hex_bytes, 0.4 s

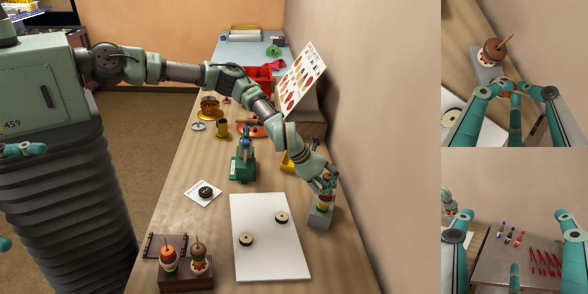R -303 258 276, 98 7 -18, -19 14 -97, 142, tips 0 -82 147, 71 41 147, -71 41 147. L 322 604 642, 64 77 -3, 76 -64 -7, 7, tips 0 14 147, 11 -3 146, -10 -3 146. Base. Camera 764, -1 57 82, 100 2 0

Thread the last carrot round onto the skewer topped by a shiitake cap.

8008008008008008000008008008008008008008008008007F67E8823800800800EB98007ED7FA8017E38077EB7D2801800800800
